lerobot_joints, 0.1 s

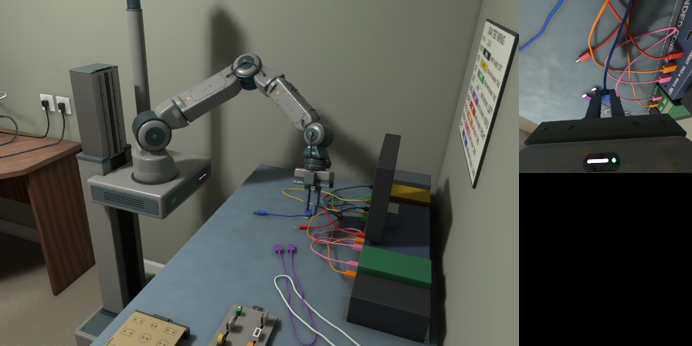R joints -44 58 -62 94 34 50 76, 624 -32 98, 7 -40 -92, 99 -10 11, 15. Torso joints 522. Base. Camera 838 -1073 710, -31 85 -43, 93 36 3
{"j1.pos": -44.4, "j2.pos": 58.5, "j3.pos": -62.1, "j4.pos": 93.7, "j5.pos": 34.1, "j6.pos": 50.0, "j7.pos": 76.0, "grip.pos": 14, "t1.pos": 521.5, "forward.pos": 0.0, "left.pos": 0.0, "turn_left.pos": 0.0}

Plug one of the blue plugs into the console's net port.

{"j1.pos": -41.7, "j2.pos": 55.3, "j3.pos": -58.3, "j4.pos": 96.0, "j5.pos": 34.0, "j6.pos": 41.7, "j7.pos": 58.9, "grip.pos": 0, "t1.pos": 522.0, "forward.pos": 0.1, "left.pos": 0.0, "turn_left.pos": 0.0}
